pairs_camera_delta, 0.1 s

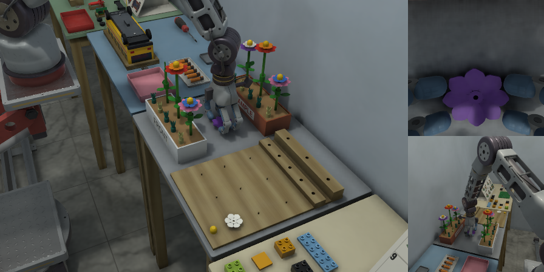R 52 -35 1179, 0 77 64, 44 58 -69, 48, tips 18 -32 131, 18 32 131, -18 32 130, -18 -32 131. Base. Camera 734, 0 -77 -64

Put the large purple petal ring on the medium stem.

position x=+0 y=+0 z=+0 grip=-6 thumb thumb_x=+0 thumb_y=+4 thumb_z=+0 index index_x=+0 index_y=-4 index_z=+0 middle middle_x=+0 middle_y=-5 middle_z=+0 ring ring_x=+0 ring_y=+4 ring_z=+0 | base forward=+0 left=+0 turn_left=+0.0
